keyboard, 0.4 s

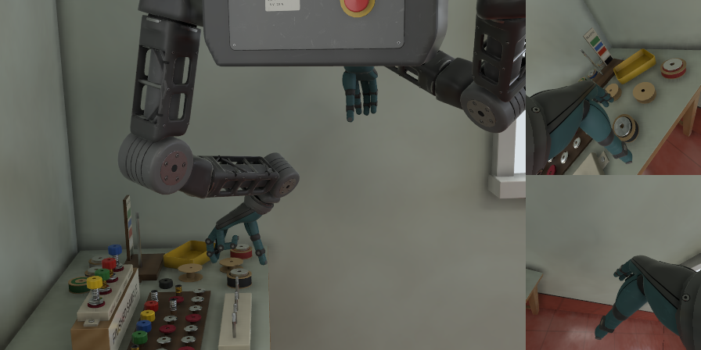R 201 224 1631, 0 100 0, 33 0 94, 96, tips 15 -12 123, 21 106 124, 4 106 125, -13 107 122. L -71 528 1556, 1 100 -1, 93 -1 -36, 96, tips 16 12 123, 22 -104 125, 6 -101 126, -10 -40 66. Base. Camera 591, -1 21 98, 100 3 0

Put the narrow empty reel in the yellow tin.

L> a2 w10 i1 x15 thumb -2 -14 2 index 0 10 1 middle 0 10 1
